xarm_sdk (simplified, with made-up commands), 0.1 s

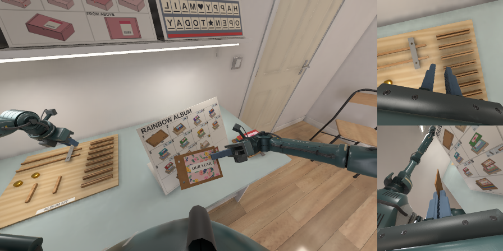R 400 -66 188, -35 94 -5, 60 18 -78, 2. L 475 569 128, 37 7 -93, 6 -100 -5, 21. Base. Head 4 39. Camera 116 6 557, 77 5 -63, 7 -100 0
right.set_servo_cartesian([400.1, -65.7, 188.5, -94.0, -38.4, 22.9])
right.set_gripper_position(15)
left.set_servo_cartesian([474.8, 568.6, 128.3, -176.7, -22.0, 1.9])
left.set_gripper_position(164)
base.move(0.0, 0.0, 0.0)
head.move(3.9, 39.0)

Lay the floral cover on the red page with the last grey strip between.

right.set_servo_cartesian([399.5, -65.6, 188.8, -93.9, -38.4, 22.8])
right.set_gripper_position(3)
left.set_servo_cartesian([474.4, 568.7, 128.5, -176.7, -22.0, 2.0])
base.move(16.4, -19.6, 2.7)
head.move(3.9, 38.9)
